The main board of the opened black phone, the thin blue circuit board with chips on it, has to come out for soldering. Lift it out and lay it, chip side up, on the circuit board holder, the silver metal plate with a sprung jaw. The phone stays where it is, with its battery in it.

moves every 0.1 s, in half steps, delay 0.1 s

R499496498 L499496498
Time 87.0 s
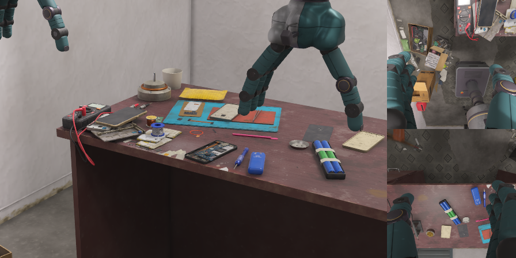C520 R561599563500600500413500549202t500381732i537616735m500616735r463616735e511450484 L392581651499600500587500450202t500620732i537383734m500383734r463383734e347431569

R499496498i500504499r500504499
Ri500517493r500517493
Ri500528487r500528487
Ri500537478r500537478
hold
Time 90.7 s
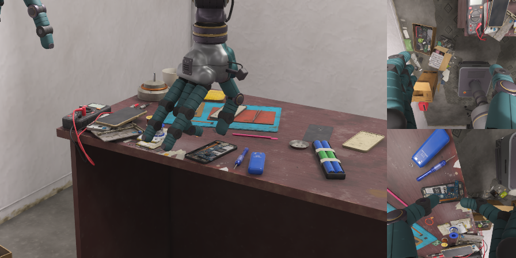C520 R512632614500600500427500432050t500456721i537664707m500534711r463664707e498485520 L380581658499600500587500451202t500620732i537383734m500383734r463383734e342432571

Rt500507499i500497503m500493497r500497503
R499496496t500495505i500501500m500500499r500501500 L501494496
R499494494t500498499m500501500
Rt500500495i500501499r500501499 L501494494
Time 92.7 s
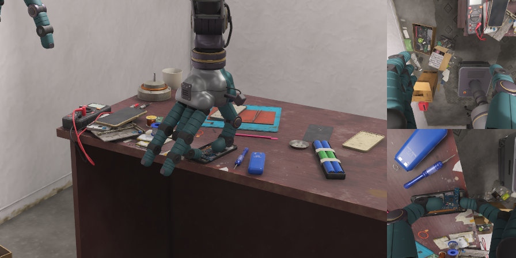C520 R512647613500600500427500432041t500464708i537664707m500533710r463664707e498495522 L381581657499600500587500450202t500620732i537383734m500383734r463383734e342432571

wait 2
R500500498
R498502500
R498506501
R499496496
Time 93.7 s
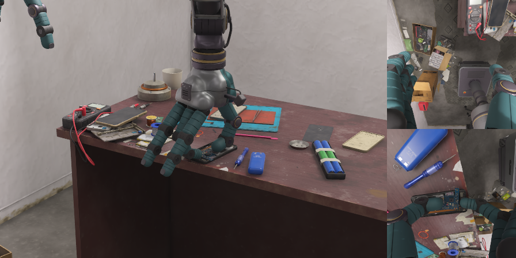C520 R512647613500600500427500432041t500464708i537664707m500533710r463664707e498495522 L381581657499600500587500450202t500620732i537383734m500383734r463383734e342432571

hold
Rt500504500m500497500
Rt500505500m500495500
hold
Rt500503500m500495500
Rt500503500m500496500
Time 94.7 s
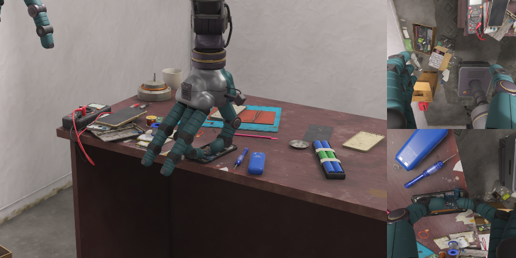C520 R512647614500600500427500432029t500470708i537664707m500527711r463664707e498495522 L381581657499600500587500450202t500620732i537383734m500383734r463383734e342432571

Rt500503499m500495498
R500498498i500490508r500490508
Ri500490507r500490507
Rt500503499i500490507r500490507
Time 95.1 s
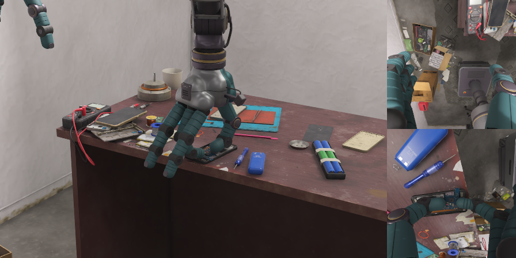C520 R512647614500600500427500432026t500470708i537655714m500525710r463655714e498495522 L381581657499600500587500450202t500620732i537383734m500383734r463383734e342432571

R499500496i500489507r500489507
Ri500489507r500489507
Ri500489506r500489506
Ri500491505r500491505
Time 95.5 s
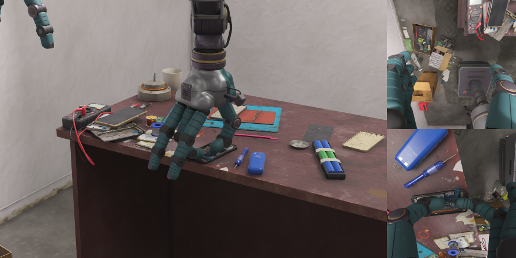C520 R512647614501600500427501432026t500470708i537642722m500525710r463642723e498495522 L381581657499600500587500450202t500620732i537383734m500383734r463383734e342432571

Ri500493504r500493504
hold
R500496498
R500492498
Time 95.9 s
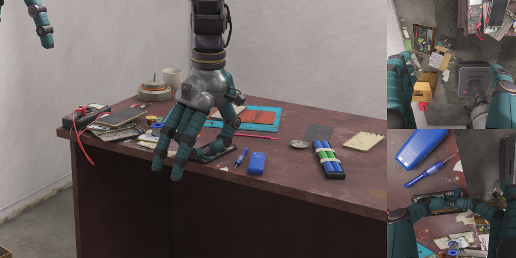C520 R512647613501600500427501432026t500470708i537633728m500525710r463633728e498495522 L381581657499600500587500450202t500620732i537383734m500383734r463383734e342432571

R499486498
R499472496
R499456498
R496436501
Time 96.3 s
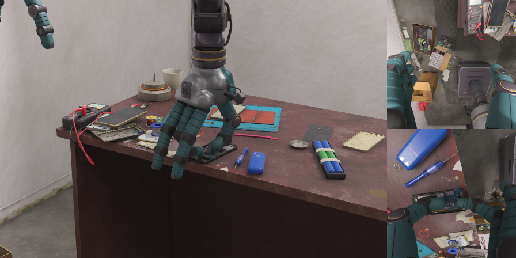C520 R512645613500600500427500432026t500470708i537632729m500525710r463632729e498493522 L381581657499600500587500450202t500620732i537383734m500383734r463383734e342432571

R484426504500502502500
R459432515500504502500
R425452527
R401474535498504500500
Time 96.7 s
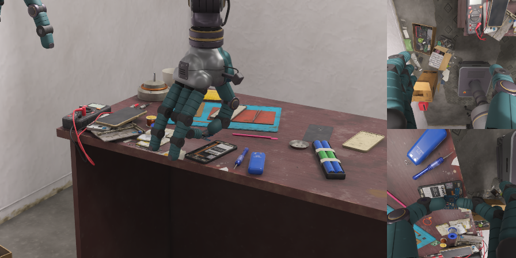C520 R509633615500600501426501433026t500470708i537632729m500525710r463632729e497484520 L381581657499600500587500451202t500620732i537383734m500383734r463383734e342432571

R392490537498506500500
R394496538498508500500
R395496540500506502500
R395494540500506502500
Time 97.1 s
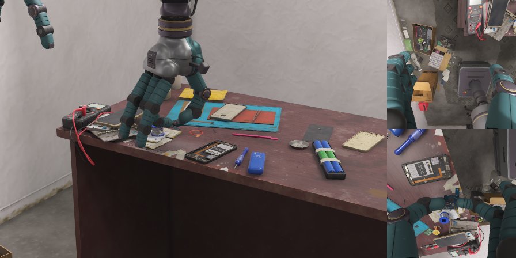C520 R489630622500600500423500436026t500470708i537632729m500525710r463632729e487482527 L381581657499600500587500450202t500620732i537383734m500383734r463383734e342432571

R394496538500506500500
R396494536502506500500
R403496534502506500500
R419496529502506500500
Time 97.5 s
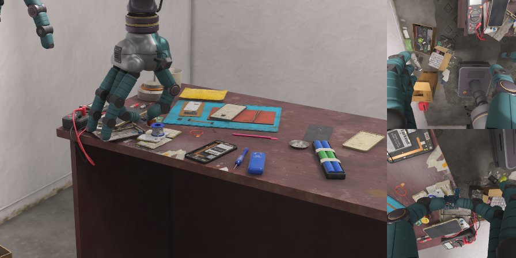C520 R467630630500600499420499439026t500470708i537632729m500525710r463632729e474483535 L381581657499600500587500450202t500620732i537383734m500383734r463383734e342432571

R430496524502506500500 L503496497
R448496518502506500500
R462494513
R476498504501502502500
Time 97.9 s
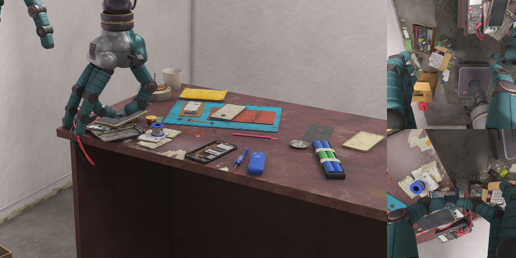C520 R453629636500600500418500443026t500470708i537632729m500525710r463632729e465485540 L381581657500600500587500450202t500620732i537383734m500383734r463383734e342432571

hold
hold
R503494497
hold
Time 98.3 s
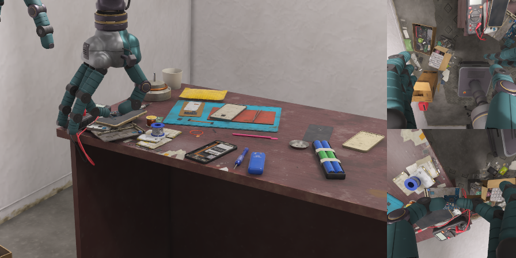C520 R449630637500600500417500444026t500470708i537632729m500525710r463632729e463486541 L381581657499600500587500451202t500620732i537383734m500383734r463383734e342432571

hold
R496508493
R490522489
R483540484
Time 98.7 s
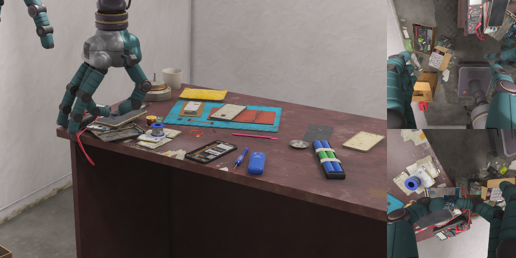C520 R449630637499600500417499444026t500470708i537632729m500525710r463632729e463486541 L381581657499600500587500450202t500620732i537383734m500383734r463383734e342432571

R483546484500502498500
R485546484
R493540488
R498526493
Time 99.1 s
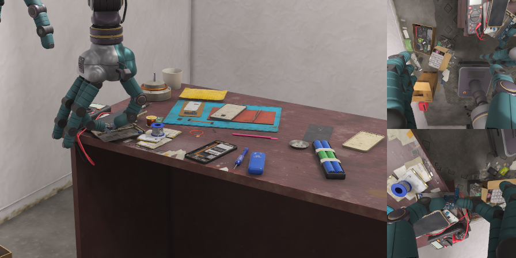C520 R446639635500600500416500445026t500470708i537632729m500525710r463632729e461490542 L381581657499600500587500450202t500620732i537383734m500383734r463383734e342432571

R501518496
R500512500
R500510500
R498504501
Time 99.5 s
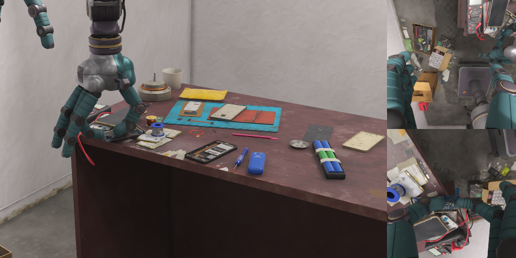C520 R446645634500600500417500445026t500470708i537632729m500525710r463632729e461494543 L381581657499600500587500450202t500620732i537383734m500383734r463383734e342432571

R498500501
R498498500
hold
hold
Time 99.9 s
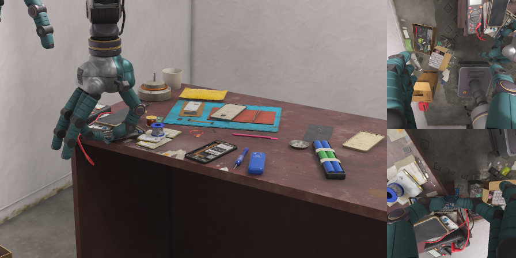C520 R445646635500600500416500445026t500471708i537632729m500525711r463632729e460495543 L381581657499600500587500450202t500620732i537383734m500383734r463383734e342432571

hold
hold
Rt500501499i500506497m500498498r500506497
Rt500497500i500518489m500503500r500518489
Rt500494501i500526483m500508500r500526483
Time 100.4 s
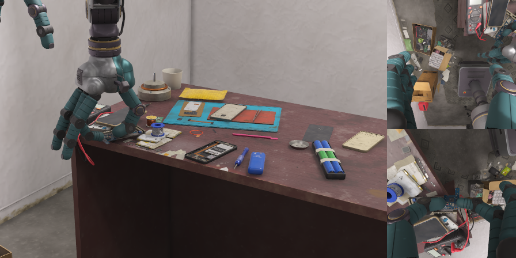C520 R445646635500600500417500445026t500471708i537633728m500525711r463633728e460495543 L381581657499600500587500450202t500620732i537383734m500383734r463383734e342432571

R499496498t500494500i500525483m500509500r500525483
Rt500494501i500516488m500508501r500516488
Rt500495500i500508493m500504500r500508493
Rt500498500m500501500
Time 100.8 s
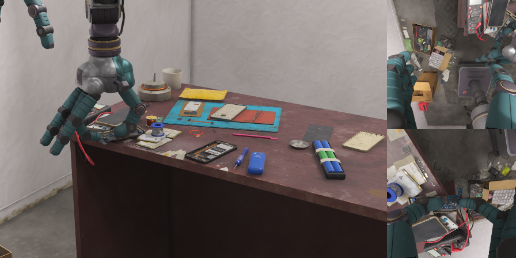C520 R445646635500600500417500445039t500465708i537661710m500533710r463661710e460495543 L381581657499600500587500450202t500620732i537383734m500383734r463383734e342432571

hold
Rm500499500
Rt500501500
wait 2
R499496496
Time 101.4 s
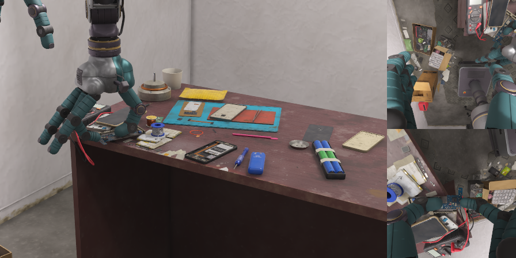C520 R445646635500600500417500445041t500464708i537664707m500533711r463664707e460495543 L381581657499600500587500450202t500620732i537383734m500383734r463383734e342432571

hold
R499496496
hold
R499494496
R499490496
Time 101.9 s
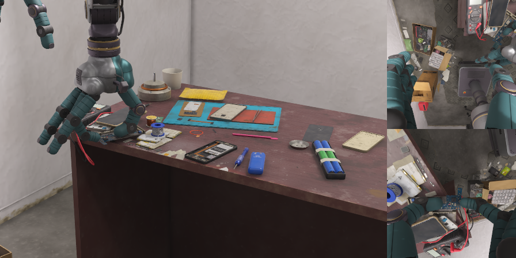C520 R445646635500600500417500445041t500464707i537664707m500533711r463664707e460494543 L381581657499600500587500450202t500620732i537383734m500383734r463383734e342432571

R499484496
R499476496
R497462495
R495448495
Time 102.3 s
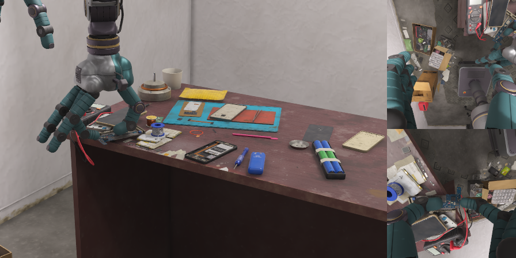C520 R445644634500600500417500445041t500464707i537664707m500533711r463664707e460492543 L381581657499600500587500450202t500620732i537383734m500383734r463383734e342432571

R493434494
R492422492
R490422491
R490428491
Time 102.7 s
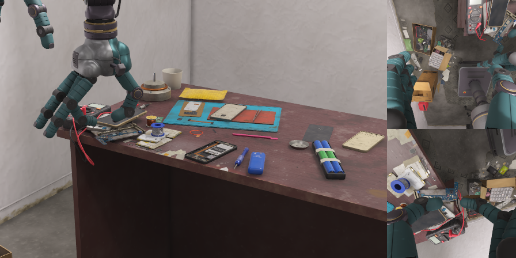C520 R443632634500600501416501445041t500464707i537664707m500533711r463664707e461482541 L381581657499600500587500450202t500620732i537383734m500383734r463383734e342432571

R494444492
R497458495
R498476493
R499488496
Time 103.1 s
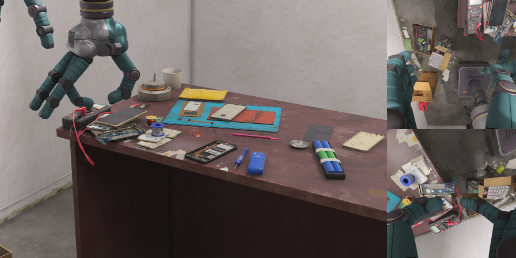C520 R442621633500600501417501445041t500464707i537664707m500533711r463664707e461474538 L381581657500600500587500450202t500620732i537383734m500383734r463383734e342432571

hold
hold
hold
hold
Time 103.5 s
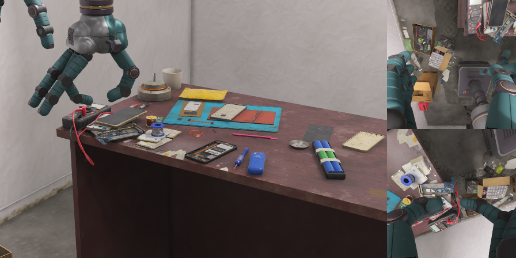C520 R442620633500600500417500445041t500464707i537664707m500533711r463664707e461474538 L381581657499600500587500450202t500620732i537383734m500383734r463383734e342432571

hold
hold
hold
hold
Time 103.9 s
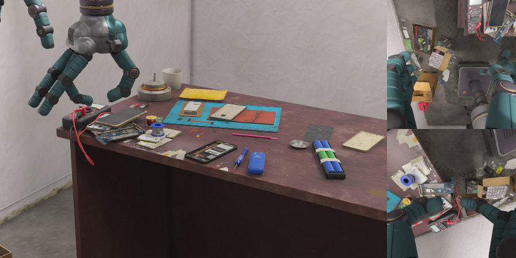C520 R442620632500600500417500445041t500464707i537664707m500533711r463664707e461474538 L381581657499600500587500450202t500620732i537383734m500383734r463383734e342432571

hold
hold
hold
hold
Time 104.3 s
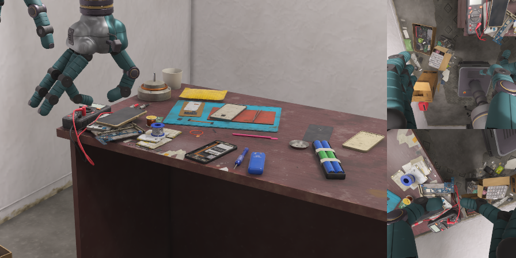C520 R442620633500600500417500445041t500464707i537664707m500533711r463664707e461474538 L381581657499600500587500450202t500620732i537383734m500383734r463383734e342432571

done
